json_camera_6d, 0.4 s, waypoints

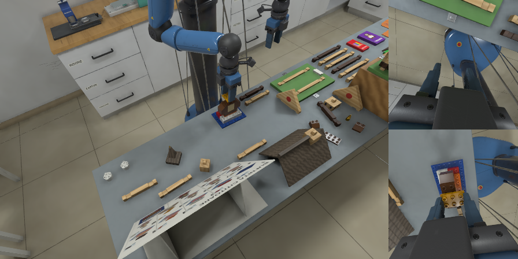R 140 -144 863, 11 59 80, -46 -69 57, 41. L 378 -419 1008, 10 59 80, -79 54 -30, 50. Base. Camera 750, -11 -59 -80
{"right": {"position": [0.140, -0.144, 0.863], "rotation": [-0.883, 0.426, -0.194, -0.456, -0.686, 0.567], "gripper": 0.041}, "left": {"position": [0.378, -0.419, 1.008], "rotation": [0.609, 0.598, -0.521, -0.786, 0.542, -0.297], "gripper": 0.050}, "base": [0.000, 0.000, 0.000]}

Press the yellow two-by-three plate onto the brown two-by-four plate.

{"right": {"position": [0.143, -0.139, 0.871], "rotation": [-0.883, 0.427, -0.195, -0.456, -0.686, 0.567], "gripper": 0.031}, "left": {"position": [0.378, -0.419, 1.008], "rotation": [0.609, 0.598, -0.521, -0.786, 0.542, -0.297], "gripper": 0.050}, "base": [0.000, 0.000, 0.000]}
